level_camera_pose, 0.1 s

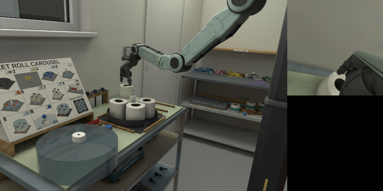R -109 329 1488, 1 100 -1, -53 1 85, 76, tips 19 -9 149, 19 120 150, 8 52 89, -14 48 79. Base. Camera 1342, 1 27 96, 100 -5 0
R473582622501600499447501585076t500500500i500500500m500500500r500500500 B500500500

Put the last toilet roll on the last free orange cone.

R473584632500600500445501584076m500500499
